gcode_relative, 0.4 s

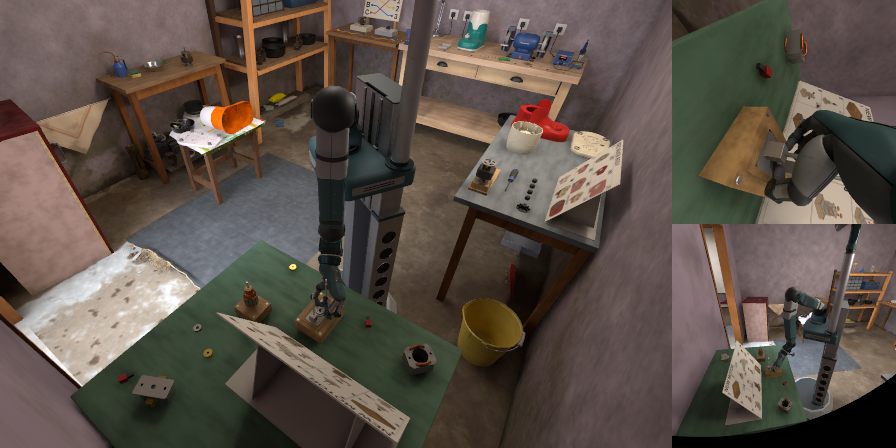R 301 394 51, 63 12 -77, -20 98 -1, 15, tips 17 26 107, 17 67 108, 6 43 73. Base. Camera 508 912 883, -33 -67 -67, -91 42 2

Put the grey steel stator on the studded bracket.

G91 G1 X-3.5 Y2.8 Z39.9 A0.0 B0.0 C0.2 S15.3
